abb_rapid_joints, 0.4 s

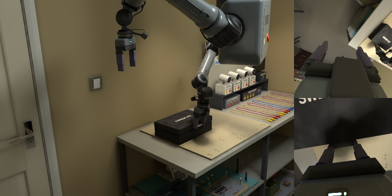R joints 55 43 -117 112 -45 -52 -11, 271 -210 100, 19 -7 -98, -37 -93 0, 60. L joints -38 136 45 113 -72 30 149, 449 290 545, 0 0 -100, 0 -100 0, 94. Torso joints 748. Base. Camera -228 1445 803, 43 -85 -29, -90 -44 -4
T_ROB_R: MoveAbsJ [55.5,42.8,-116.6,111.9,-45.1,-52.0,-10.8], vmax, fine, tool0;
T_ROB_R: g_MoveTo 59.9;
T_ROB_L: MoveAbsJ [-38.1,135.8,45.1,113.1,-72.3,30.1,149.2], vmax, fine, tool0;
T_ROB_L: g_MoveTo 94.0;
Set_torso [748.1];
Set_base [0.0,0.0,0.0];

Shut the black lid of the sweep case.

T_ROB_R: MoveAbsJ [54.9,42.3,-116.4,110.4,-44.4,-50.0,-11.3], vmax, fine, tool0;
T_ROB_R: g_MoveTo 48.4;
T_ROB_L: MoveAbsJ [-38.0,135.7,45.1,113.1,-72.4,30.1,149.2], vmax, fine, tool0;
Set_base [-0.1,-0.2,0.0];
